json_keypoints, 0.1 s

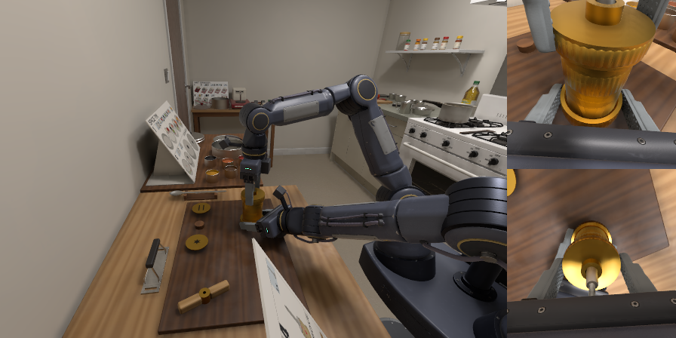R 466 -369 958, 0 0 -100, -59 -81 0, 70. L 465 -366 868, 42 -80 -43, -88 -47 0, 73. Base. Camera 695 185 1323, -34 -84 -43, -93 37 2
{"right": {"points": [466.0, -368.7, 1078.2, 492.5, -332.6, 958.2, 439.4, -404.9, 958.2]}, "left": {"points": [414.3, -270.3, 919.2, 423.4, -388.1, 868.2, 506.1, -344.6, 867.9]}, "base": [0.0, 0.0, 0.000]}

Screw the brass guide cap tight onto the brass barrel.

{"right": {"points": [466.3, -368.7, 1077.2, 502.3, -346.7, 957.2, 429.8, -390.7, 957.3]}, "left": {"points": [414.5, -270.1, 919.2, 428.1, -385.7, 868.2, 502.0, -346.6, 867.9]}, "base": [0.1, 0.0, 0.000]}
